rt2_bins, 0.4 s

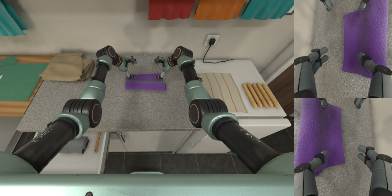R 737 -62 234, 40 47 -79, 89 0 45, 76, tips 0 -47 146, 12 46 147, -12 46 147. L 738 83 235, 40 -47 -79, -89 0 -45, 75, tips 0 47 146, 12 -46 147, -12 -46 147. Base. Head 0 56. Camera 127 0 829, 55 0 -83, 0 -100 0

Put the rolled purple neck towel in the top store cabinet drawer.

0 111 128 134 128 150 128 101 128 128 128 128 128 128 128 128 128 111 125 134 128 149 129 101 128 128 128 128 128 128 128 128 128 128 128 128 128 128
